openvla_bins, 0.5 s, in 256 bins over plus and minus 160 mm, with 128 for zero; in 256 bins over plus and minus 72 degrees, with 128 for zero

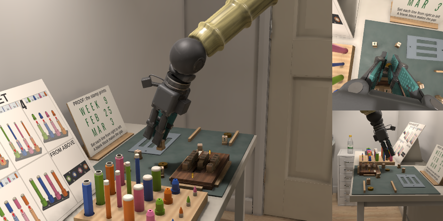R -26 61 1075, -34 82 46, 53 -24 82, 14. Camera 1236, -3 -96 -27

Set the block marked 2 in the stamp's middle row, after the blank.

157 133 107 127 59 108 27
